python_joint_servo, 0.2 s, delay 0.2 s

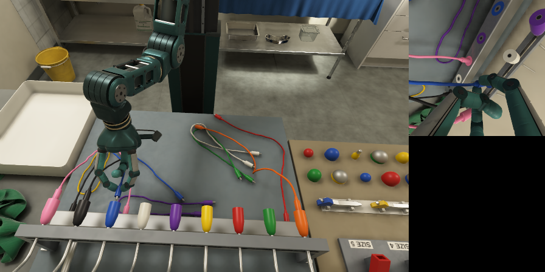R joints 19 21 90 1 -109 -18, 574 -133 996, 67 -1 -74, 74 -1 67, 21, tips 0 30 106, 11 6 150, -12 7 150. Torso joints 824. Base. Camera 820 67 1526, -61 0 -79, -3 100 3
arm.servo_j([0.325, 0.369, 1.569, 0.013, -1.898, -0.311])
arm.gripper.move(0.021)
arm.move_thumb(0.000, 0.030, 0.106)
arm.move_index(0.011, 0.006, 0.150)
arm.move_middle(-0.012, 0.007, 0.150)
torso.move(0.824)
base.move(0.000, 0.000, 0.000)

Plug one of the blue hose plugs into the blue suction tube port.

arm.servo_j([0.314, 0.422, 1.493, 0.009, -1.891, -0.308])
arm.gripper.move(0.017)
arm.move_index(-0.009, -0.005, 0.135)
arm.move_middle(0.009, -0.005, 0.135)
